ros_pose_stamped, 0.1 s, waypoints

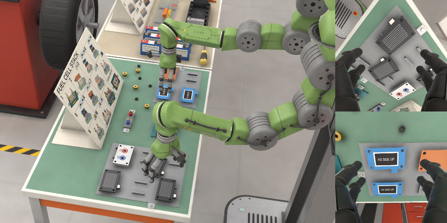R 571 -231 66, -1 0 -100, 1 -100 0, 108, tips 18 -62 147, 18 62 147, -18 61 147, -18 -62 147. L 507 277 90, 0 0 -100, 72 69 0, 107, tips 19 62 147, 18 -61 147, -18 -61 147, -18 61 147. Base. Camera 401 1306 1296, 8 -73 -67, -99 -15 5
right_pose: {position: {x: 0.5710, y: -0.2313, z: 0.0661}, orientation: {x: 1.000, y: 0.004, z: -0.005, w: 0.002}}
right_gripper: {position: 0.1080}
right_thumb: {thumb_x: 0.0184, thumb_y: -0.0619, thumb_z: 0.1469}
right_index: {index_x: 0.0184, index_y: 0.0621, index_z: 0.1471}
right_middle: {middle_x: -0.0184, middle_y: 0.0613, middle_z: 0.1470}
right_ring: {ring_x: -0.0184, ring_y: -0.0621, ring_z: 0.1470}
left_pose: {position: {x: 0.5075, y: 0.2774, z: 0.0904}, orientation: {x: 0.394, y: 0.919, z: 0.000, w: 0.002}}
left_gripper: {position: 0.1073}
left_thumb: {thumb_x: 0.0186, thumb_y: 0.0619, thumb_z: 0.1467}
left_index: {index_x: 0.0184, index_y: -0.0614, index_z: 0.1467}
left_middle: {middle_x: -0.0184, middle_y: -0.0614, middle_z: 0.1468}
left_ring: {ring_x: -0.0184, ring_y: 0.0613, ring_z: 0.1467}
base: {forward: 0.0000, left: 0.0000, turn_left: 0.000}

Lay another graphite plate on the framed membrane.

right_pose: {position: {x: 0.5797, y: -0.2202, z: 0.0572}, orientation: {x: 1.000, y: 0.005, z: 0.000, w: 0.001}}
right_gripper: {position: 0.1081}
right_thumb: {thumb_x: 0.0184, thumb_y: -0.0611, thumb_z: 0.1468}
right_index: {index_x: 0.0184, index_y: 0.0624, index_z: 0.1470}
right_middle: {middle_x: -0.0184, middle_y: 0.0616, middle_z: 0.1469}
right_ring: {ring_x: -0.0184, ring_y: -0.0624, ring_z: 0.1469}
left_pose: {position: {x: 0.4940, y: 0.3025, z: 0.0634}, orientation: {x: 0.063, y: 0.998, z: 0.000, w: 0.001}}
left_gripper: {position: 0.1075}
left_thumb: {thumb_x: 0.0186, thumb_y: 0.0615, thumb_z: 0.1466}
left_index: {index_x: 0.0184, index_y: -0.0617, index_z: 0.1467}
left_middle: {middle_x: -0.0184, middle_y: -0.0617, middle_z: 0.1467}
left_ring: {ring_x: -0.0184, ring_y: 0.0617, ring_z: 0.1467}
base: {forward: 0.0006, left: 0.0005, turn_left: -0.001}
